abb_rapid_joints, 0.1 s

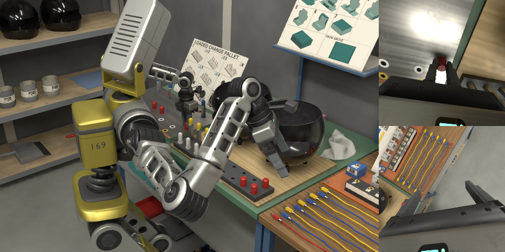R joints 159 90 -111 113 -96 115 -134, 337 -475 365, 43 -25 -87, -50 -86 0, 110. L joints 87 79 -101 111 84 -77 50, 373 373 45, 1 0 -100, 30 -96 0, 21. Torso joints 355. Base. Camera -184 -1278 954, 29 84 -47, 94 -33 -2
T_ROB_R: MoveAbsJ [158.9,89.6,-111.4,113.2,-95.5,114.8,-133.6], vmax, fine, tool0;
T_ROB_R: g_MoveTo 110.0;
T_ROB_L: MoveAbsJ [87.0,78.9,-101.4,111.3,84.1,-76.5,50.4], vmax, fine, tool0;
T_ROB_L: g_MoveTo 21.4;
Set_torso [355.1];
Set_base [0.0,0.0,0.0];

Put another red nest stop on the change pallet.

T_ROB_R: MoveAbsJ [158.9,89.6,-111.4,113.1,-95.5,114.8,-133.6], vmax, fine, tool0;
T_ROB_L: MoveAbsJ [86.9,78.8,-101.4,111.3,84.0,-76.4,50.5], vmax, fine, tool0;
T_ROB_L: g_MoveTo 36.4;
